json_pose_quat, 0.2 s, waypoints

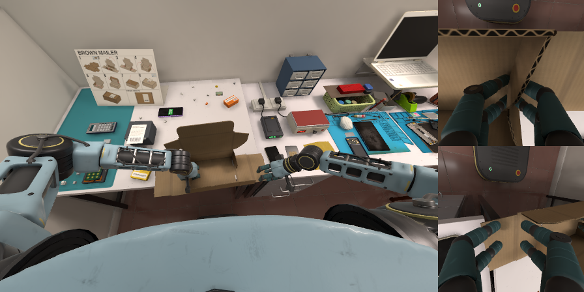R 311 -226 851, 6 43 -90, -7 90 43, 30, tips 18 -23 131, 19 23 131, -19 23 131, -19 -22 131. L 353 106 821, 15 0 -99, -6 100 -1, 0, tips 18 5 131, 19 -8 131, -19 -5 130, -19 9 131. Base. Camera 117 -7 1485, 50 -4 -87, -8 -100 0
{"right": {"position": [0.311, -0.226, 0.851], "rotation": [0.039, -0.026, 0.974, 0.221], "gripper": 0.030, "thumb": [0.018, -0.023, 0.131], "index": [0.019, 0.023, 0.131], "middle": [-0.019, 0.023, 0.131], "ring": [-0.019, -0.022, 0.131]}, "left": {"position": [0.353, 0.106, 0.821], "rotation": [0.074, -0.030, 0.997, 0.000], "gripper": 0.000, "thumb": [0.018, 0.005, 0.131], "index": [0.019, -0.008, 0.131], "middle": [-0.019, -0.005, 0.130], "ring": [-0.019, 0.009, 0.131]}, "base": [0.000, 0.000, 0.000]}

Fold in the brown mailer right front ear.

{"right": {"position": [0.300, -0.198, 0.836], "rotation": [0.069, -0.028, 0.972, 0.223], "ring": [-0.019, -0.023, 0.131]}, "left": {"position": [0.352, 0.107, 0.813], "rotation": [0.076, -0.031, 0.997, 0.002], "thumb": [0.019, -0.006, 0.126], "index": [0.019, 0.009, 0.123], "middle": [-0.019, 0.008, 0.123], "ring": [-0.019, -0.008, 0.123]}}
